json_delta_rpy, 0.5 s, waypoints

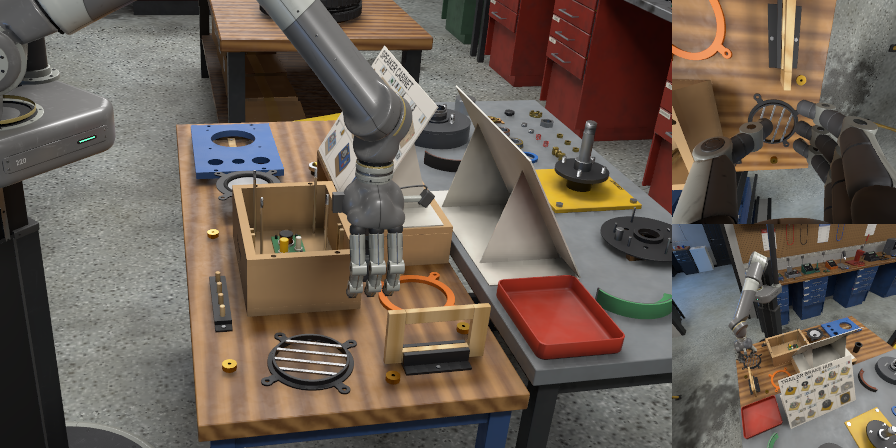R 612 291 978, 5 -7 -100, 73 -68 8, 29, tips 0 -27 176, 30 25 178, 0 25 178, -30 25 178. Base. Camera 1244 -690 1694, -51 72 -47, 80 60 5

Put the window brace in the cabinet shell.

{"arm": {"position": {"x": 89.7, "y": 85.8, "z": -34.4}, "rotation": {"roll": -1.5, "pitch": -2.7, "yaw": 0.7}, "grip": 0.20, "thumb": {"thumb_x": 0.0, "thumb_y": -0.6, "thumb_z": 0.2}, "index": {"index_x": 0.0, "index_y": 0.4, "index_z": 0.1}, "middle": {"middle_x": 0.0, "middle_y": 0.4, "middle_z": 0.1}, "ring": {"ring_x": 0.0, "ring_y": 0.4, "ring_z": 0.1}}}
